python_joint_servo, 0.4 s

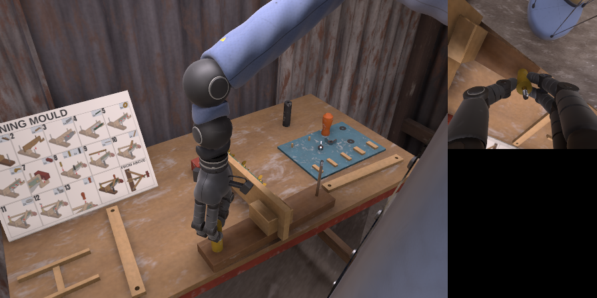R joints 94 28 -117 120 -64 -8 61, 577 -75 924, -3 3 -100, -47 88 4, 14, tips 0 -20 175, 15 17 177, -15 16 177. Torso joints 838. Base. Camera 58 247 1593, 67 -45 -59, -58 -82 -3
arm.servo_j([1.639, 0.494, -2.050, 2.100, -1.122, -0.145, 1.061])
arm.gripper.move(0.014)
arm.move_thumb(0.000, -0.020, 0.175)
arm.move_index(0.015, 0.017, 0.177)
arm.move_middle(-0.015, 0.016, 0.177)
torso.move(0.838)
base.move(0.000, 0.000, 0.000)

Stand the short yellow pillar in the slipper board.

arm.servo_j([1.638, 0.492, -2.050, 2.099, -1.122, -0.144, 1.062])
arm.gripper.move(0.022)
arm.move_thumb(0.000, -0.024, 0.176)
arm.move_index(0.015, 0.022, 0.178)
arm.move_middle(-0.015, 0.021, 0.177)
